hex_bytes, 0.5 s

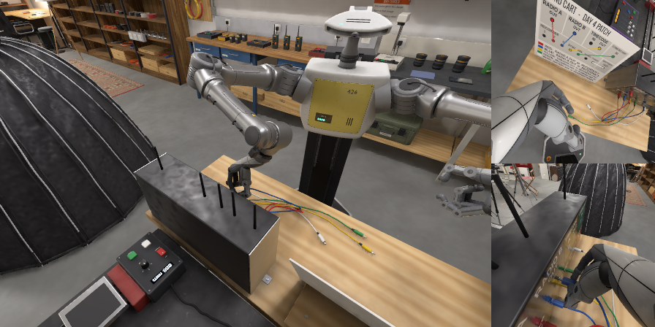R -38 565 514, -9 87 -48, -76 25 60, 0, tips 18 39 122, 19 62 123, 7 48 68, -12 47 60. L 422 391 371, -54 49 69, 13 -76 64, 13, tips 16 -30 122, 18 -72 124, 6 -46 80, -11 -43 71. Base. Camera 1576, -2 64 77, 100 3 0

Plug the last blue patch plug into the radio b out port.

89D806850800800800FFF8008008008008008008008008008008008007F78067FD800800800E14800800800800800800800800800800800800800800800
